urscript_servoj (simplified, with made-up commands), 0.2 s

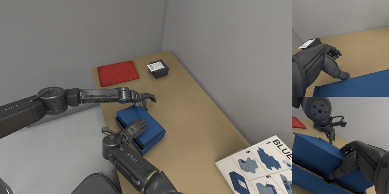R joints 79 23 -111 109 12 -77 123, 534 -8 944, 35 19 -92, 93 -18 31, 76, tips 12 -4 105, 18 84 106, 4 85 105, -11 85 102, -23 84 88. L joints 64 16 -80 53 52 -27 58, 705 27 906, 12 -47 -88, -99 -2 -12, 59, tips 12 -4 104, 18 -75 106, 3 -75 106, -11 -76 102, -23 -78 91. Torso joints 789. Base. Camera 354 -208 1571, 46 36 -81, 64 -77 2
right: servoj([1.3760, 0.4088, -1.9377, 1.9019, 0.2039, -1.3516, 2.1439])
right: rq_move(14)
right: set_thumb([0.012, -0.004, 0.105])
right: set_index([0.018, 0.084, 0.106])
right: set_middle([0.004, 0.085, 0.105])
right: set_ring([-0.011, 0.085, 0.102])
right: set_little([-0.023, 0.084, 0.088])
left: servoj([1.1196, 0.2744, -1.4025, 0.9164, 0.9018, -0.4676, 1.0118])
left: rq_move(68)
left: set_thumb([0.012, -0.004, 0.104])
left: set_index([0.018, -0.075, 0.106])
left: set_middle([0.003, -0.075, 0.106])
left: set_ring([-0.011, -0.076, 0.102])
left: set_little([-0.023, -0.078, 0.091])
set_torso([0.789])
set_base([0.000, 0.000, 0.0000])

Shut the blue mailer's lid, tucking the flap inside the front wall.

right: servoj([1.3779, 0.4128, -1.9282, 1.9058, 0.2400, -1.3413, 2.1327])
right: rq_move(52)
right: set_thumb([0.012, -0.003, 0.106])
right: set_index([0.018, 0.087, 0.106])
right: set_middle([0.003, 0.086, 0.106])
right: set_ring([-0.011, 0.085, 0.103])
right: set_little([-0.023, 0.086, 0.087])
left: servoj([1.1189, 0.2756, -1.4020, 0.9195, 0.8970, -0.4690, 1.0166])
left: rq_move(54)
left: set_thumb([0.013, 0.001, 0.104])
left: set_middle([0.003, -0.076, 0.106])
set_base([0.000, 0.000, 0.0004])
